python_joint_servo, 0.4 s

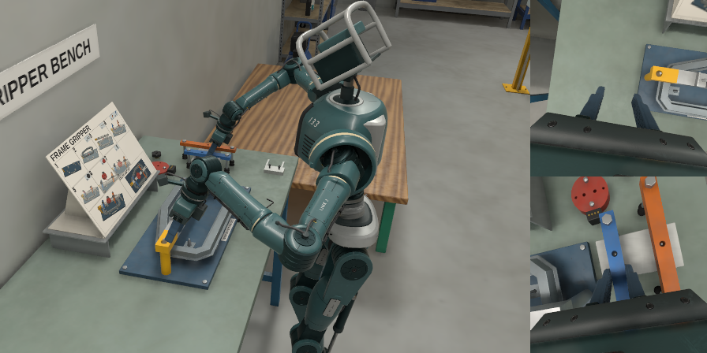R joints 92 74 -115 110 -121 52 59, 472 -384 101, 41 -7 -91, -17 -98 0, 25. L joints 60 68 -47 114 -111 90 24, 482 344 256, 40 3 -92, -22 -97 -13, 49. Torso joints 488. Base. Camera 259 1423 1086, 0 -86 -51, -100 -2 5
right.servo_j([1.599, 1.286, -2.011, 1.913, -2.106, 0.915, 1.029])
right.gripper.move(0.025)
left.servo_j([1.040, 1.184, -0.820, 1.985, -1.939, 1.579, 0.415])
left.gripper.move(0.049)
torso.move(0.488)
base.move(0.000, 0.000, 0.000)

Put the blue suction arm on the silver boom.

right.servo_j([1.725, 1.333, -1.958, 1.978, -1.990, 1.060, 0.954])
right.gripper.move(0.000)
left.servo_j([1.035, 1.186, -0.821, 1.985, -1.941, 1.573, 0.415])
torso.move(0.490)
